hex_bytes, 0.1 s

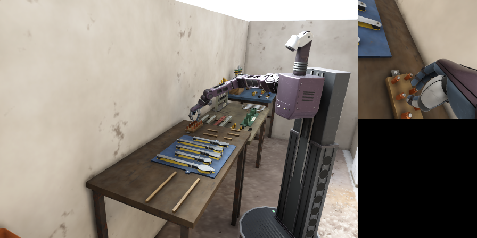R 122 553 1630, 1 100 1, -99 1 -17, 19, tips 13 24 104, 20 55 105, 5 55 105, -8 34 56, -18 33 50. Base. Camera 1462, 0 32 95, 100 -1 0

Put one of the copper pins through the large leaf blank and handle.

84183C8147F0803757C3B800800800800800800800800800800800800800800800800800800
